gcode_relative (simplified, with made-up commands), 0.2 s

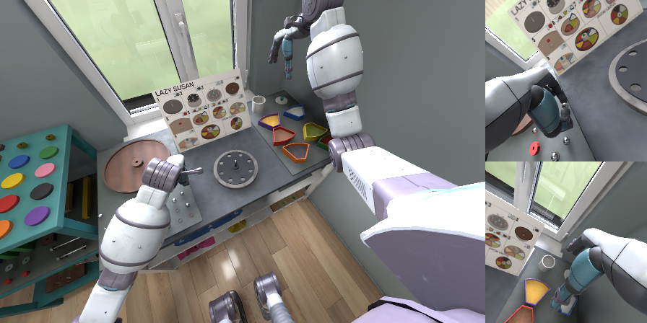R 808 -437 323, -1 0 -100, 100 0 -1, 119, tips 21 -14 152, 30 130 154, 6 130 155. L 606 85 46, 0 1 -100, -100 0 0, 3, tips 24 -40 133, 27 -72 135, 9 -54 85. Base. Head -22 56. Camera 202 -26 673, 51 -20 -83, -37 -93 0

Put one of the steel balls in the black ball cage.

T2 G91 G1 X-9.5 Y-48.3 Z5.5 A0.0 B0.0 C0.0 S0.2
